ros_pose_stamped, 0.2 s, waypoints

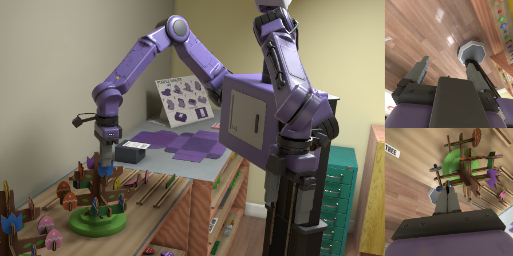R 528 -162 1040, 1 -4 -100, 3 -100 4, 6. L 333 484 1149, 0 0 -100, 0 -100 0, 94. Base. Camera 922 1194 1560, -44 -86 -27, -90 44 6
right_pose: {position: {x: 0.5282, y: -0.1617, z: 1.0399}, orientation: {x: 1.000, y: 0.013, z: 0.003, w: 0.022}}
right_gripper: {position: 0.0056}
left_pose: {position: {x: 0.3329, y: 0.4835, z: 1.1492}, orientation: {x: 1.000, y: 0.000, z: 0.000, w: 0.000}}
left_gripper: {position: 0.0940}
base: {forward: 0.0000, left: 0.0000, turn_left: 0.000}

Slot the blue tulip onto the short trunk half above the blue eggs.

right_pose: {position: {x: 0.5284, y: -0.1616, z: 1.0308}, orientation: {x: 1.000, y: 0.013, z: 0.003, w: 0.022}}
right_gripper: {position: 0.0004}
left_pose: {position: {x: 0.3330, y: 0.4836, z: 1.1492}, orientation: {x: 1.000, y: 0.000, z: 0.000, w: 0.000}}
